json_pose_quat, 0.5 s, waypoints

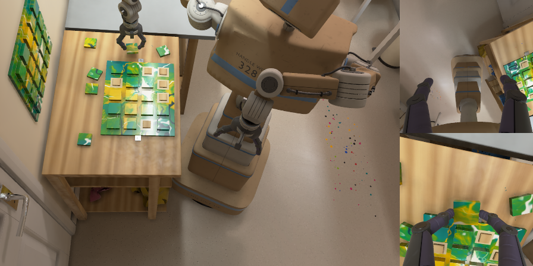R -8 -571 55, 0 0 -100, -54 84 0, 45, tips 0 -31 146, 0 30 146. L 346 -3 295, 0 0 -100, 0 -100 0, 126, tips 0 75 146, 0 -74 147. Base. Camera 892 -63 1328, -45 -6 -89, -38 92 14
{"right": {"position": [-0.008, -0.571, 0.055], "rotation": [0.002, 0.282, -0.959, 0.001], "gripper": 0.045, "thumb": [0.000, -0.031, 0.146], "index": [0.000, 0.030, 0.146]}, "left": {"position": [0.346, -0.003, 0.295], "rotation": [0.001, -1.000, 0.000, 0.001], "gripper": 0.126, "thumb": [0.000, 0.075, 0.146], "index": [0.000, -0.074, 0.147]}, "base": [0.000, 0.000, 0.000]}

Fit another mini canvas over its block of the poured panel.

{"right": {"position": [0.122, -0.562, 0.056], "rotation": [0.001, 0.233, -0.972, 0.001], "gripper": 0.030, "thumb": [0.000, -0.018, 0.143], "index": [0.000, 0.013, 0.142]}, "left": {"rotation": [0.001, -1.000, 0.000, 0.002]}}
